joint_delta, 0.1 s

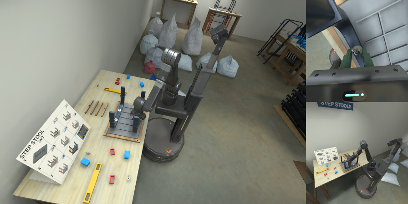R joints -65 39 101 0 40 -5, 298 360 64, 0 -1 -100, 95 -33 0, 27. Torso joints 410. Base. Camera 225 1137 1047, -1 -73 -68, -98 -13 16

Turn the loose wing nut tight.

R501501500500499499473 B500500500
